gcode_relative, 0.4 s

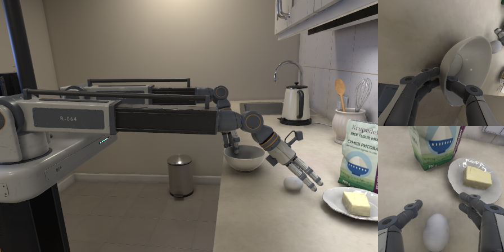R 892 -58 39, 69 -3 -72, 13 -98 16, 70, tips 0 -45 145, 12 43 147, -12 43 147. L 678 152 46, 24 -47 -85, 38 -76 53, 0, tips 0 7 145, 12 -8 146, -12 -7 146. Camera 680 -808 399, -18 95 -24, 98 17 -6

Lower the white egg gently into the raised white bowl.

T1 G91 G1 X-8.9 Y0.3 Z9.3 A0.9 B3.2 C-1.6 S71.5
